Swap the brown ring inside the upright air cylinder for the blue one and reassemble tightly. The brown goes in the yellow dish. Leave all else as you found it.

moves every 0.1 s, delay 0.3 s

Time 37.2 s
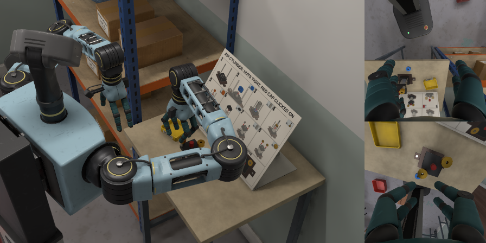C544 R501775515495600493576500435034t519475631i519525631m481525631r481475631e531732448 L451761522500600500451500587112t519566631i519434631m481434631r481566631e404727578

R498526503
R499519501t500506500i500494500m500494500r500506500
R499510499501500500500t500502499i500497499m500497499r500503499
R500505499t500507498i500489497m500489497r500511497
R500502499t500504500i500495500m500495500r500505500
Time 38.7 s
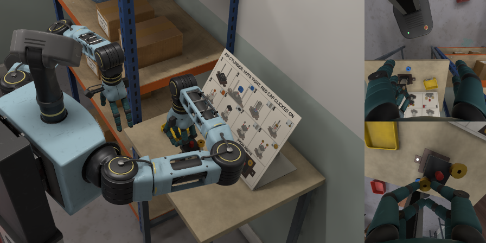C544 R500786517494600493576500436018t519483630i519517631m481506627r481494627e531737449 L451761522500600500451500587112t519566631i519434631m481434631r481566631e404727578

hold
Ri500476489
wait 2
R500499498500487500500
R502499497500471500500
R505499497500451500500
R508499497500437500500e500496501
R509499499500429500500e500493502
R510499501501425500500
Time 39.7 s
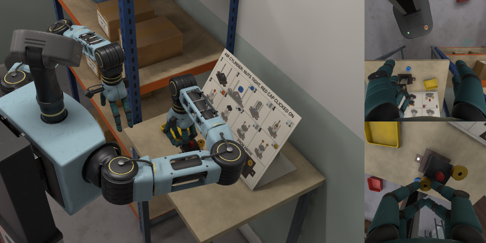C544 R501786516496600492587500451018t519483630i519518631m481506627r481494627e531737449 L451761522500600500451500587112t519566631i519434631m481434631r481566631e404727578

R509499503501424500500
R509499505500424500500
R507499508500424500500e500495501
R505499509500424500500
R503499510500424500500
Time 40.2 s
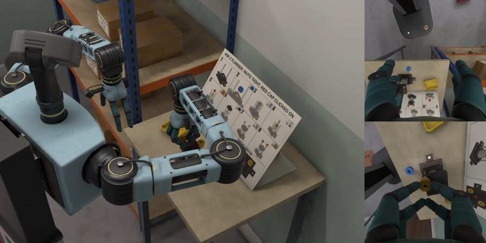C544 R505786516504600493587500549018t519483630i519518631m481506627r481494627e531735449 L451761522500600500451500587112t519566631i519434631m481434631r481566631e404727578

R501499511500424500500
R498499511500424500500e500498500
R496499511501424500500e500498500
R493499510501424500500e500498500
R491499509501424500500e500500500
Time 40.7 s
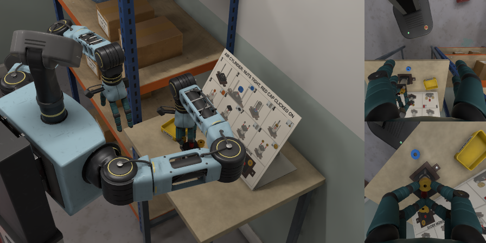C544 R508786520508600500495500600018t519483630i519517631m481506627r481494627e531734449 L451761522500600500451500587112t519566631i519434631m481434631r481566631e404727578

R490499507500424500500e500498501
R489499505500424500500
R488499502500424500500
R488499500501424500500
R488499497501424500500
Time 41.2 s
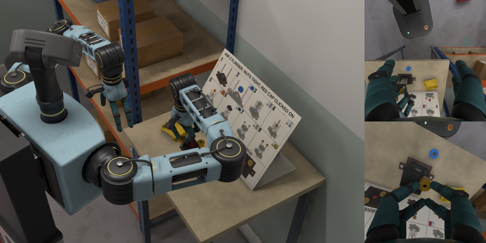C544 R505786524503600507409500541018t519482630i519517631m481506627r481494627e531733449 L451761522500600500451500587112t519566631i519434631m481434631r481566631e404727578

R489499495500424500500e500500500
R490499493500424500500e500500500
R492499492500425500500e499498503
R494499492500434500500
R496499493500450500500t500511496i500482493m500492496r500508496
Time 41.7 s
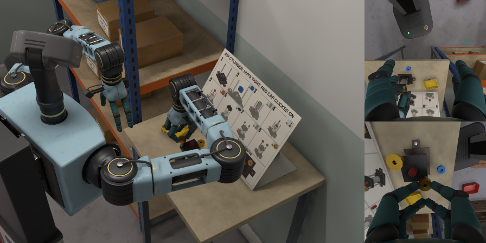C544 R500786524495600506422500437018t519483630i519517631m481506627r481494627e531734449 L451761522500600500451500587112t519566631i519434631m481434631r481566631e404727578

R497498498500481500500t500504499i500494498m500497499r500503499
R499497502500512500500t500499500i500501500m500501500r500499500
R501495506500541500500t500496500i500503500m500503500r500497500
R503494507500561500500t500494500i500504499m500505500r500495500e500497500
R505495507500571500500t500491500i500506499m500513502r500487502e500494501
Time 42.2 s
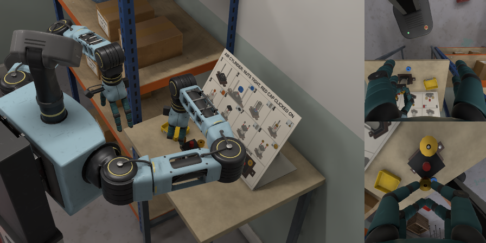C544 R499786521492600502482500402020t519483630i519519631m481506627r481494627e531734449 L451761522500600500451500587112t519566631i519434631m481434631r481566631e404727578

R507497507500575500500t500495500m500514503r500486503
R509499505500576500500i500503500m500513503r500487503
R510499502500576500500
R511499500500576500500m500505502
R510500497500576500500t500500501m500503501r500497501e500499500
